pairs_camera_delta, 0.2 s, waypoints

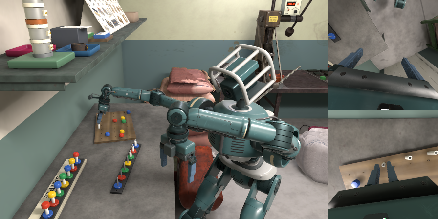R -410 68 1571, -33 89 31, -23 -40 89, 21. L 42 203 841, 0 92 40, 70 28 -66, 110. Base. Camera 752, 0 -92 -40

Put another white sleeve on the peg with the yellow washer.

R: position x=+0 y=+7 z=+2 | L: position x=+0 y=+0 z=+0 | base forward=+0 left=+0 turn_left=+0.0
